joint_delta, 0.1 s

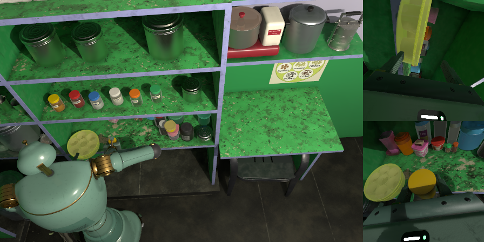R joints 26 65 -72 136 7 -86 -62, 387 -271 150, 84 -7 -54, -10 -100 -2, 55. L joints 4 14 -53 79 -112 -33 53, 415 -3 38, 88 -48 -1, 1 -1 100, 95. Torso joints 471. Base. Camera -745 -491 1800, 56 -14 -82, -32 -94 -6

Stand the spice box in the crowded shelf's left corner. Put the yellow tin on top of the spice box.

R501495500498502497499494 L525478495466501501506500
